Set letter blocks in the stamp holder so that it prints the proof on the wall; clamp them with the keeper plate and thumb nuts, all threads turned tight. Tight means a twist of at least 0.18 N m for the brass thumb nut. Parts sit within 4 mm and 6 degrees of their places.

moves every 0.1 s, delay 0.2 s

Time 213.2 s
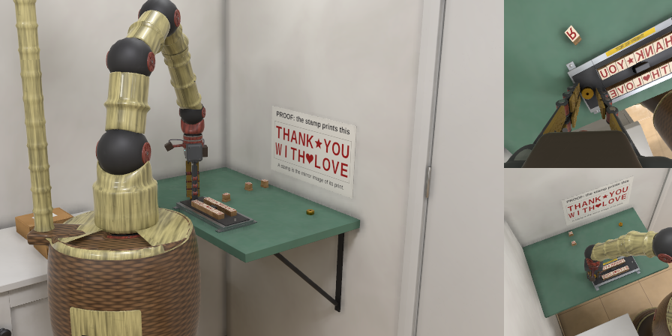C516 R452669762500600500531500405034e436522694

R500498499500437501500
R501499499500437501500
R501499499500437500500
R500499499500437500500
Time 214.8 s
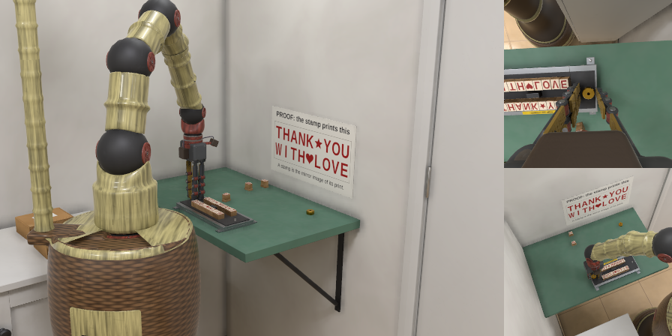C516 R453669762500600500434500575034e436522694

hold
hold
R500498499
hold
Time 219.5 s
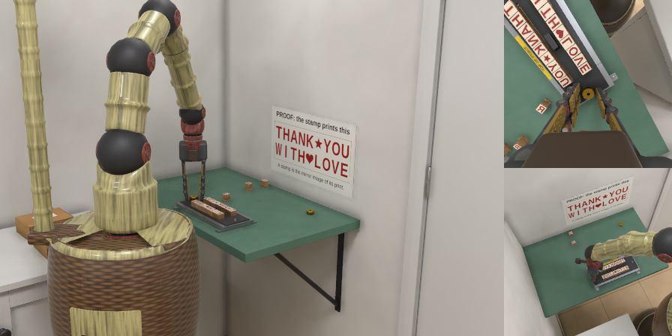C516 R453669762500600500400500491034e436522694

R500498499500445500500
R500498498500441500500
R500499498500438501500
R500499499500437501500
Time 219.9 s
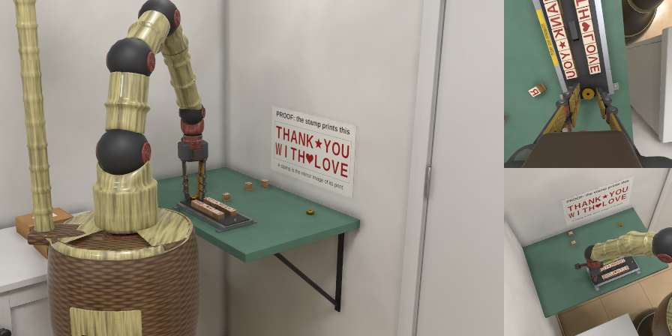C516 R453669762500600500415500447034e436522694

R501499499500437500500
R501498499500437500500
R500498499500437500500
R500498499500437501500
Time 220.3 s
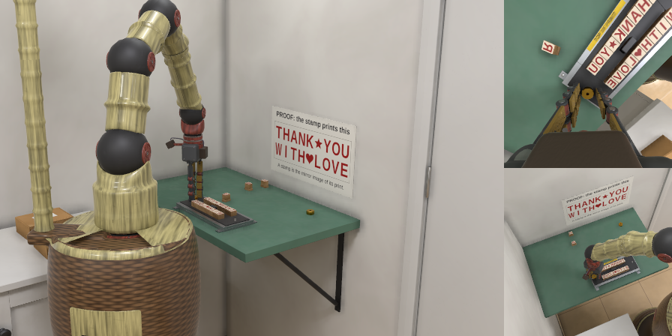C516 R452670762500600500477500403034e436522694

R500498499500438501500
R500499499500438500500
R500499499501437500500
R500499499500437500500
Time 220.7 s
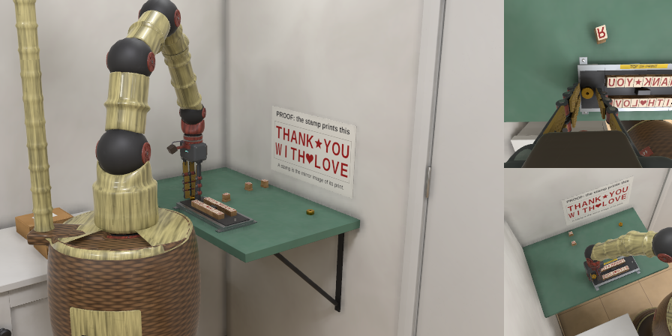C516 R452669762500600500570500428034e436522694

R501498499500437500500
R500498499500437500500
R500498499500437501500
R500498499500438501500
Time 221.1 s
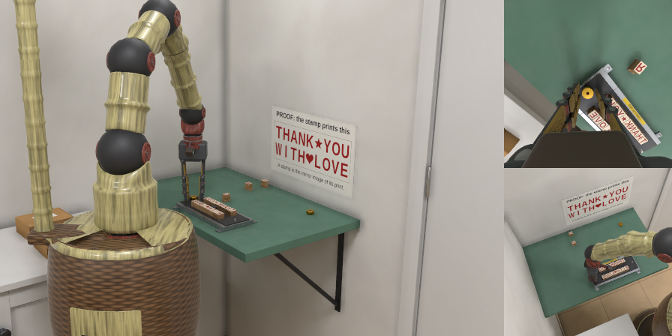C516 R453669762500600500600500509034e436522694

R500499499500438500500
R500499499501437500500
R500498499501437500500
R501498499500437500500
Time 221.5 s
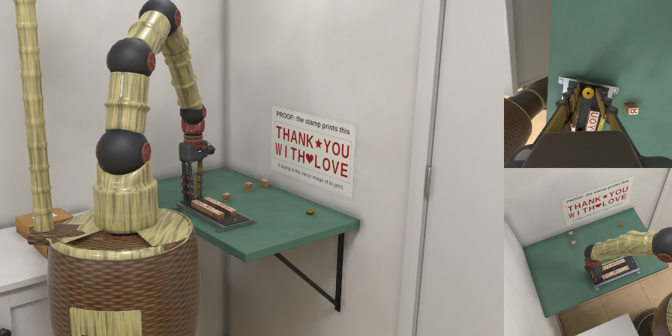C516 R453669762500600499556501583034e436522694

R500498499500437500500
R500499499500438500500
R500498499500443500500
R500498499500450501484
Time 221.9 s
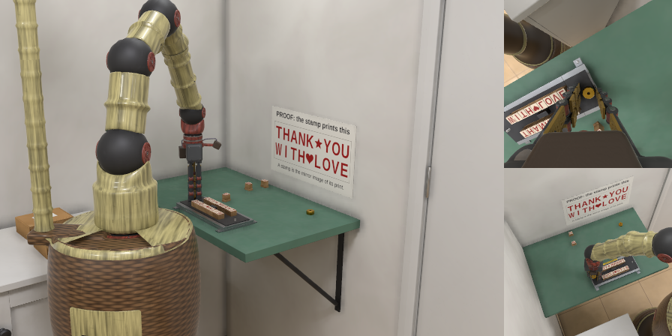C516 R453669762500600500470501595034e436522694

R500498499500469501500
R501499499500488500500
hold
hold
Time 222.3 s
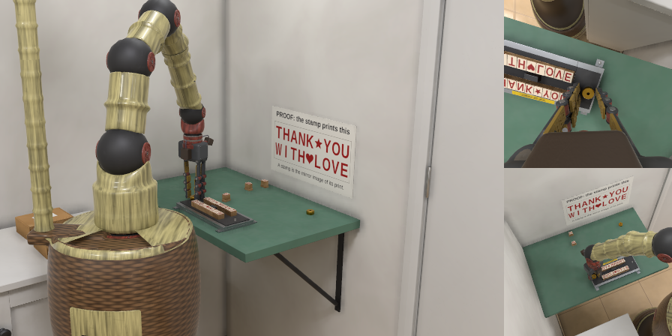C516 R452669762500600499418500557034e436522694

hold
R501498498
R501498498500500500492
hold
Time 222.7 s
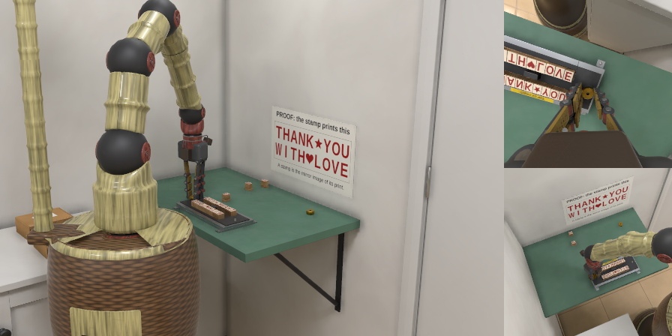C516 R452669762500600500416501554024e436522694

hold
hold
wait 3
R501498498500520500500
R501498498500541500500
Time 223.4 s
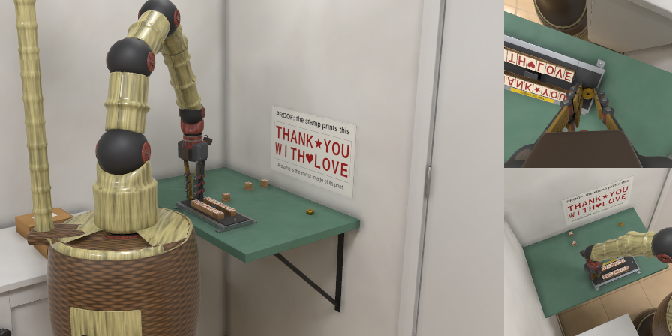C516 R452669762500600500416501554024e436522694

R501498498500555500500
R501498498500560500500
R501498498500563500500
R501498498500564499500
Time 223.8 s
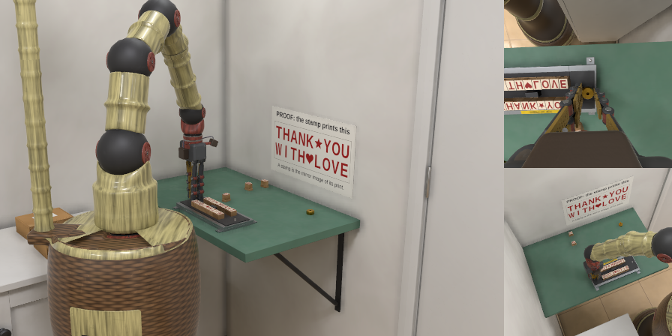C516 R452669762500600500449500586024e436522694

R501498498500564499500
R501498498500564500500
R501498498500564500500
R500498498500564500500
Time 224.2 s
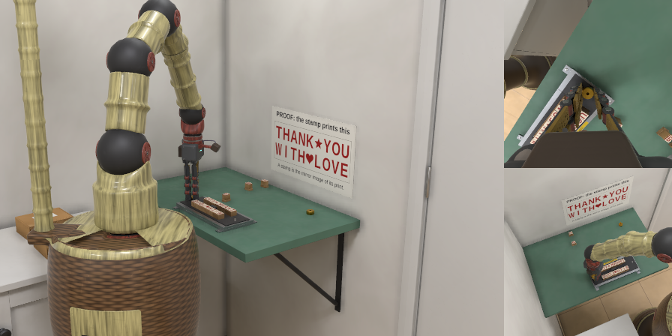C516 R452669762500600500534500594024e436522694

R500498498500563500500
R500498498500563500500
R500498498499564500500
R500498498499564500500
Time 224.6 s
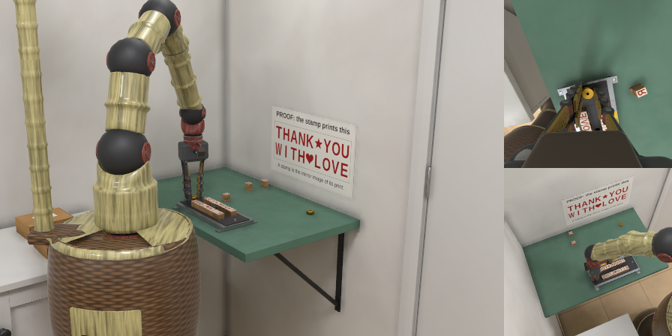C516 R452670762500600500595500532024e436522694

R500498498500563500500
R500498498500563500500
R500498498500563500500
R500498499500563500500
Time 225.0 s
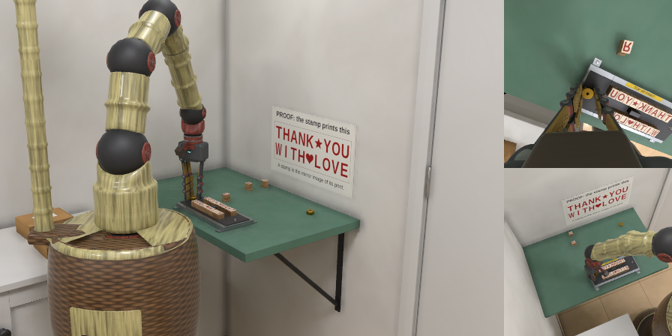C516 R453670762500600500590500456024e436522694

R500498499500563500500
R500498499499563500500
R500498499499563500500
R501498499500563500500
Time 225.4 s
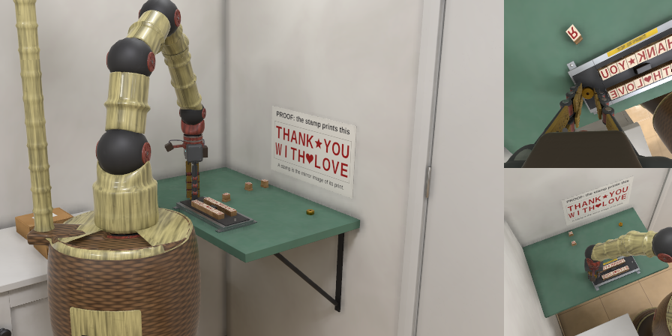C516 R452670762500600501511501401024e436522694

R501498499500563499500
R501498499500562499500
R501498499500558500500
R501498498500550500510
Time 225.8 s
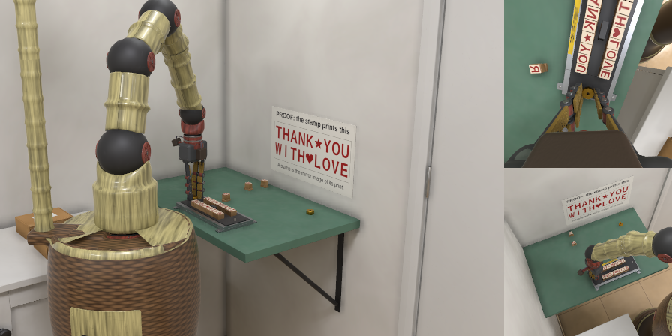C516 R452670762500600500429500429024e436522694

R501498498500531500500
hold
hold
R500499499
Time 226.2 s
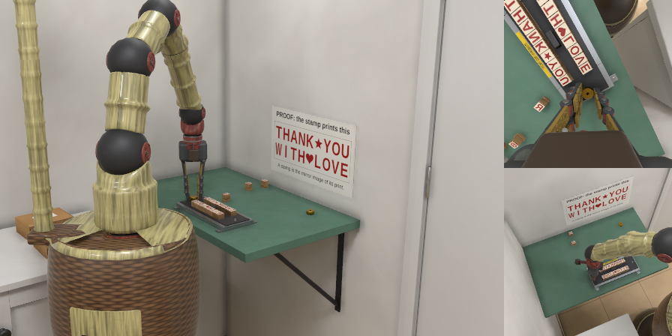C516 R452670762500600500401500486024e436522694

hold
hold
hold
hold
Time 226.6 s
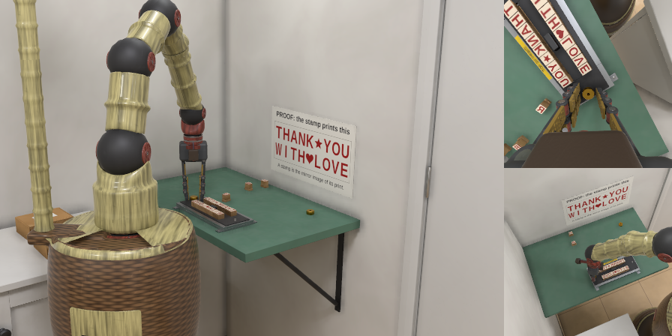C516 R453670762500600500400500491034e436522694

R500498499500481500500
R500498499500460500500
R500498499500445500500
R500499499500440500500
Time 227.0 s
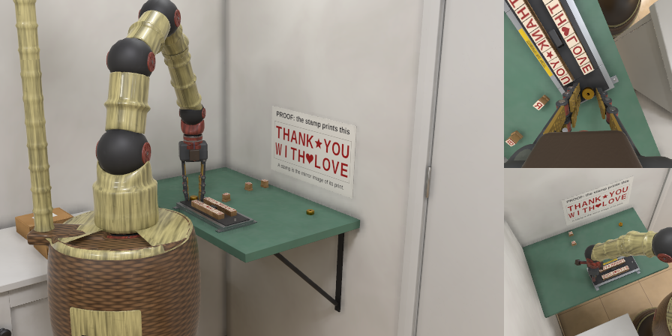C516 R452670762500600500404500474034e436522694

R500499499500438500500
R500499499500437501500
R501498499500437501500
R501498499500437500500
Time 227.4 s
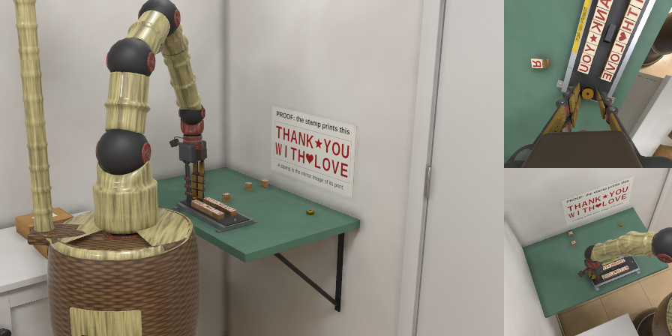C516 R452670762500600500456500410034e436522694

R500498499501438500500
R500498499500438500500
R500498499500437500500
R500499499500437500500
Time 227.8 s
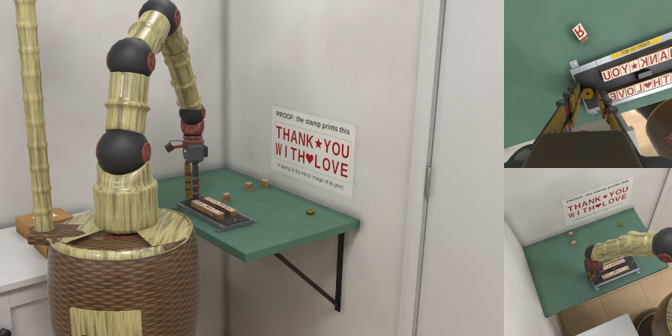C516 R452670762500600500542500409034e436522694

R500499499500437501500
R501499499500437501500
R501498499500437500500
R500498499500438500500
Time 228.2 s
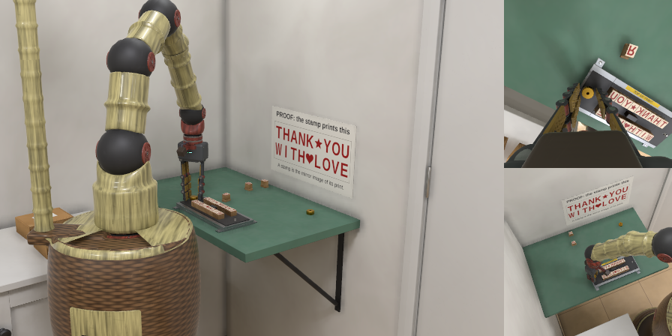C516 R452670762500600500597500476034e436522694

R499498499500438500500
R500499499500437500500
R500499499501437500500
R500498499501437501500
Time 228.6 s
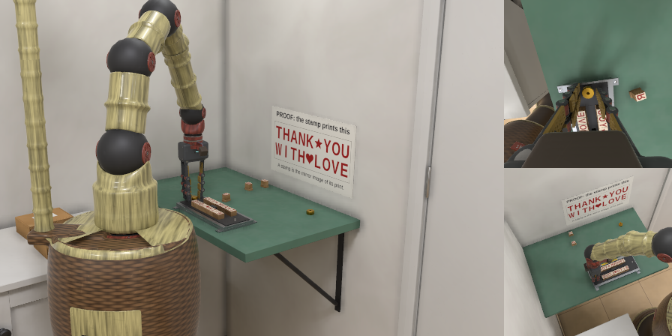C516 R452670762500600499580500560034e436522694

R500498499500437501500
R501498499500437500500
R500499499500437500500
R500499499501438500500
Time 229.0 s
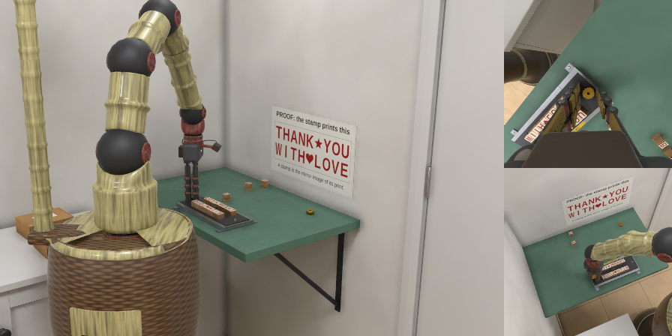C516 R452670762500600499503501600034e436522694

R500498499501443500500
R500498498500450500484
R500498499500469500500
R500499499500488500500
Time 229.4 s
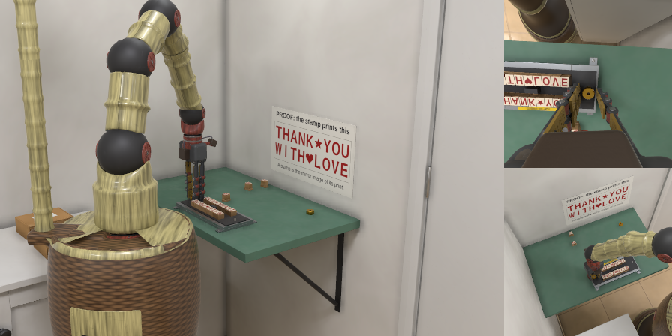C516 R452670762500600500427500569034e436522694

hold
hold
hold
hold
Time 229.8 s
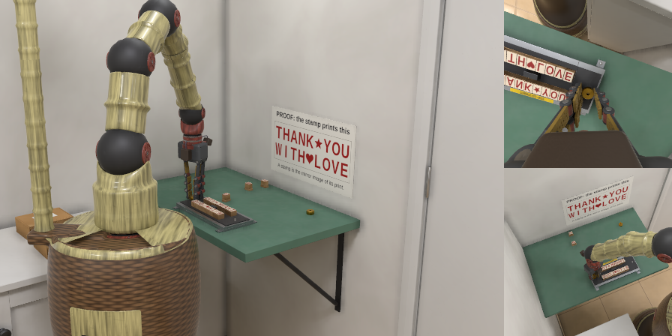C516 R452670762500600500416500554025e436522694

R501498498500500500492
hold
hold
hold
hold
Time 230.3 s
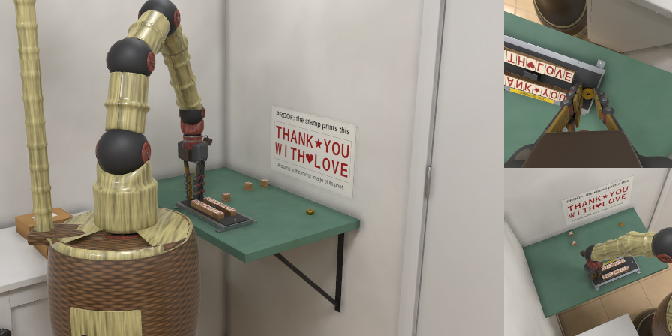C516 R452670762500600500416500554024e436522694

hold
R501498498500520500500
R501498498500541500500
R501498498500555500500
R501498498500560500500
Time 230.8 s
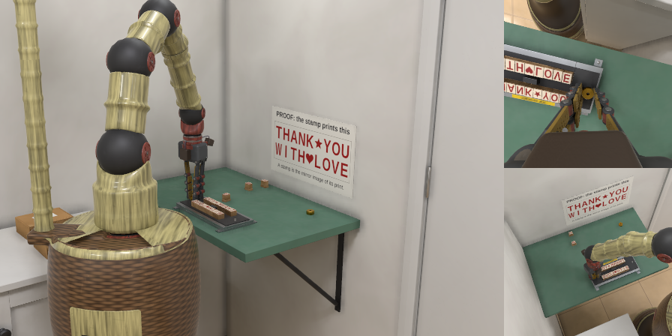C516 R452670762500600500421500561024e436522694

R501498498500563500500
R501498498500564500500
R501498498500564500500
R501498498499563500500
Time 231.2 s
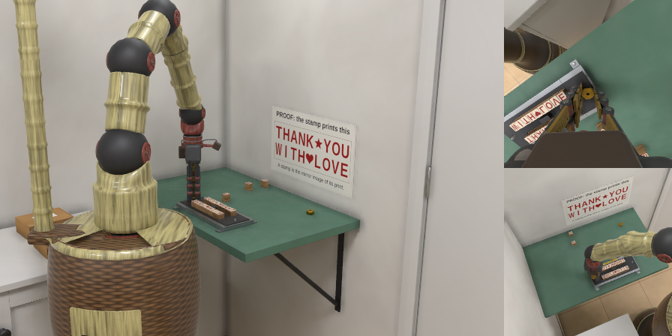C516 R452670762500600500501500600024e436522694

R501498498499563500500
R501498498499564500500
R501498498500564500500
R501498498500563500500
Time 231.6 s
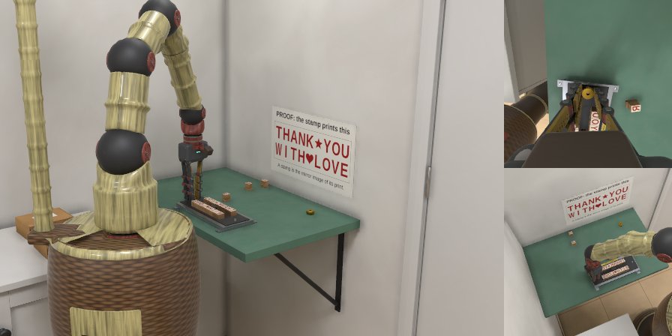C516 R452670762500600500579500562024e436522694

R500498498499563500500
R500498498499564500500
R500498498500564500500
R500498498500564500500
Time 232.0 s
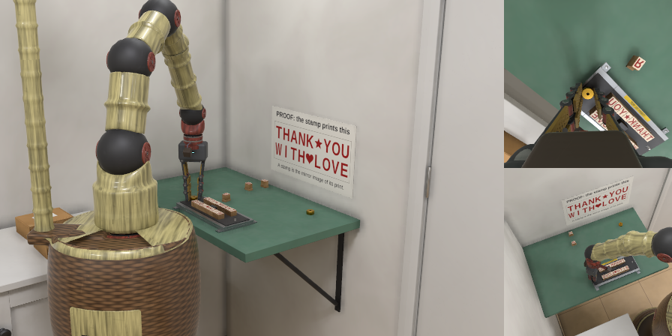C516 R452670762500600500598500478024e436522694

R500498498500563500500
R500498498500563500500
R500498498500563500500
R500498498500564500500
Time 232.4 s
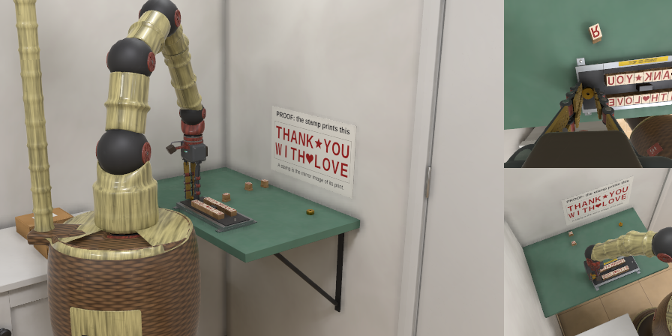C516 R452670762500600500544500410024e436522694

R500498498499564500500
R500498499499563500500
R500498499500563500500
R500498499500563500500
